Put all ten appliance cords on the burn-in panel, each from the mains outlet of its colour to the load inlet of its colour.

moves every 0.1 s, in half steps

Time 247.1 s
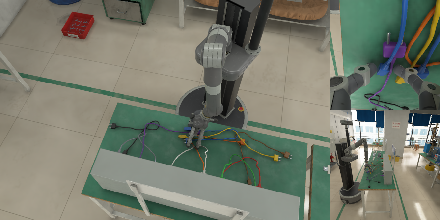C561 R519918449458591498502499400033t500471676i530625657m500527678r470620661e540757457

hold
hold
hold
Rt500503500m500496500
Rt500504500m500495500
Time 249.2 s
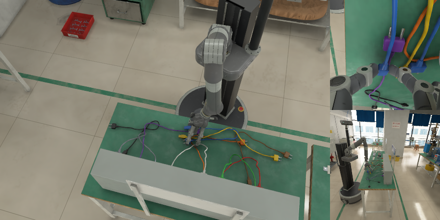C561 R519912449458591498503499400015t500477675i530611668m500515677r470608670e540753460

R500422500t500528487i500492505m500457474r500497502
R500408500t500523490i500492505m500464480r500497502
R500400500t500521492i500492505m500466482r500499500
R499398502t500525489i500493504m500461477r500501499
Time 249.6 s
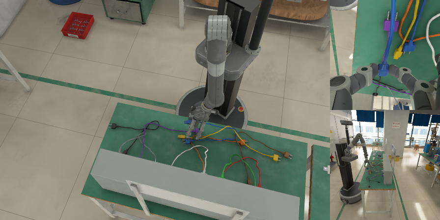C561 R519891449458591497503498400015t500477675i530601674m500515678r470603674e543736476

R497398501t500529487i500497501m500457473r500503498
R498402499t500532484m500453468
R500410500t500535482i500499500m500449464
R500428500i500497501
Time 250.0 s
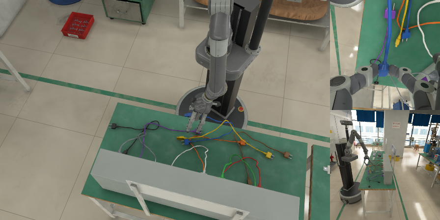C561 R519871449458591497503498400015t500477675i530598675m500515678r470604673e547723497

R498448499r500504497
R498474499i500497501
R498492499
hold
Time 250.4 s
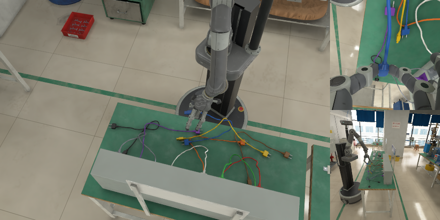C561 R519866449458591498503499400015t500477674i530595676m500515678r470602674e549720504

hold
hold
hold
hold
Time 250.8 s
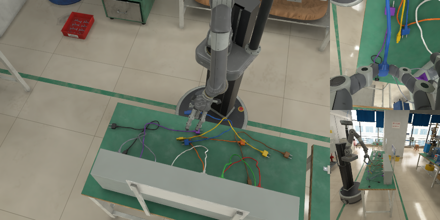C561 R519866449458591498503499400015t500477674i530595676m500515678r470602674e549720504

hold
hold
hold
hold
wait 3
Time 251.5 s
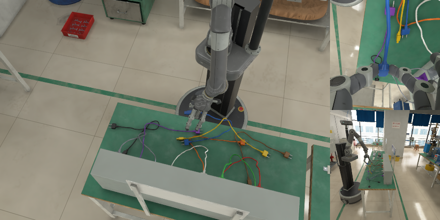C561 R519866449458591498503499400015t500477674i530595676m500515678r470602674e549720504

hold
hold
hold
hold
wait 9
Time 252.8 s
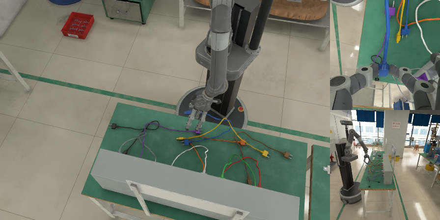C561 R519866449458591498503499400015t500477674i530595676m500515678r470602674e549720504

hold
hold
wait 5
R510500487
R521500470500498500500
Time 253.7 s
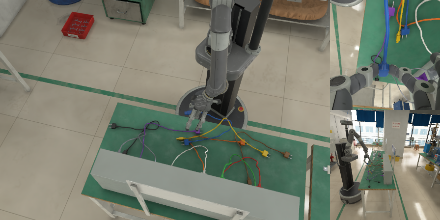C561 R520866448458591498502499400015t500477674i530595676m500515678r470602674e549720503

R536500452501484503500
R545500439502468505500
R554500429500458504500
R557500422500452506500
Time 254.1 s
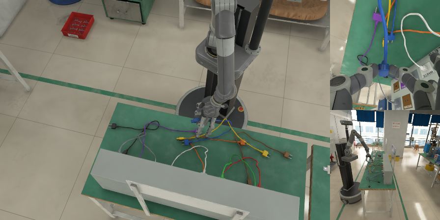C561 R529866435457589490523500403015t500477674i530595676m500515678r470602674e550723497

R560500421500450506500
R560500419500450506500
R558498418498448506500
R558500420498448506500
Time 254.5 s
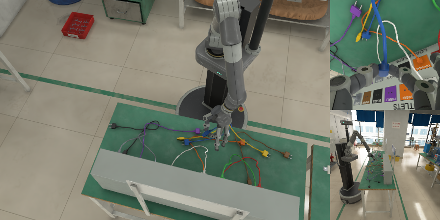C561 R543866416459587473558502419015t500477674i530595676m500515678r470602674e553726490

R557500422495450507500
R558500420495450507500t500534483m500448463
R558498420496450505500
R558500420494450504500
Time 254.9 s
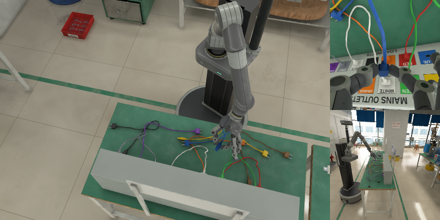C561 R556866398468585457584504447015t500477674i530595676m500515678r470602674e555729484

R555506421494450504500
R554514425494450504500
R545534445495454502500
R533554468495460502500
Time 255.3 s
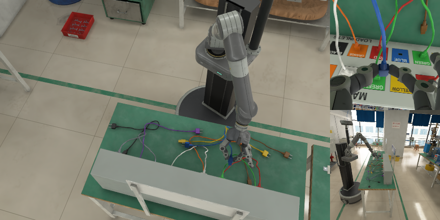C561 R568870382484582445598506481015t500477674i530595676m500515678r470602674e555735476

R523574492496472500500
R514590513
R506598516
R500598504
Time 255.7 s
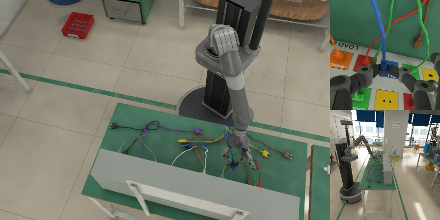C561 R572889383490581442600507493015t500477674i530595676m500515678r470602674e551747463

R510582481
R531558459
R541532454e535540469
R538512462e536522483
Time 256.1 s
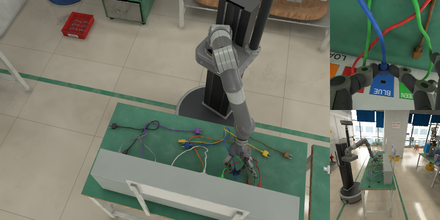C561 R578902375491581442600506493015t500477674i530595676m500515678r470602674e554760453

R523500477e521512492
R508498492e507504499
hold
hold
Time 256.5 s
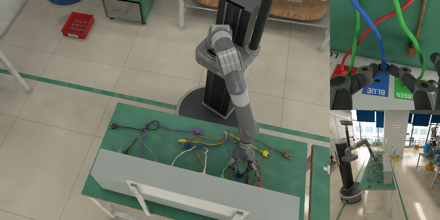C561 R581902372490581442600506492015t500477674i530595676m500515678r470602674e557761452

hold
hold
hold
hold
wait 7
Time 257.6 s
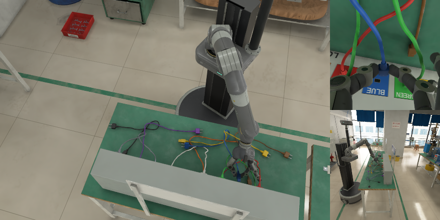C561 R581902372491581442600506493015t500477674i530595676m500515678r470602674e557761452

R492500483499502491500
R485500468499506482500
R477502456499508476500
R479500452500506474500
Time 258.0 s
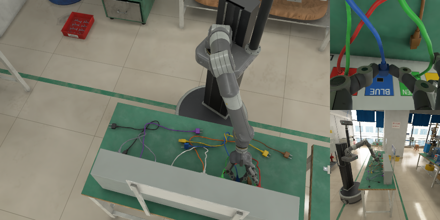C561 R578903365499582442599493488015t500477674i530595676m500515678r470602674e549764451

R481498457500504480500
R486498461498502488500
R491498470
R492500477
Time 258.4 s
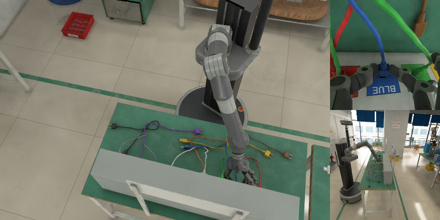C561 R576903358504581442598485487015t500477674i530595676m500515678r470602674e543767450

R493498482
R494498482
R495498481
R495500481
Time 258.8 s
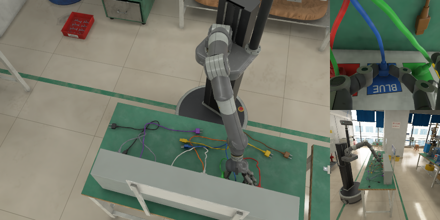C561 R575903356505582442598485488015t500478674i530596675m500515678r470602674e544768449

hold
hold
R498500490
R500500500
